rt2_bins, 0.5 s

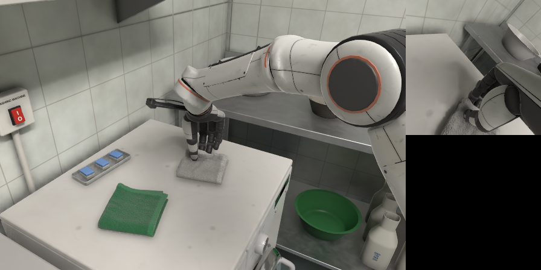R 776 215 31, 0 0 -100, 94 -34 1, 7, tips 21 48 177, 30 75 179, 6 78 178, -18 78 173, -39 80 155. Camera -22 363 546, 85 -18 -49, -19 -98 2

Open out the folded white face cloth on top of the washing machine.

0 125 129 128 128 128 128 255 128 132 128 128 126 128 128 123 128 128 124 128 128 124 128
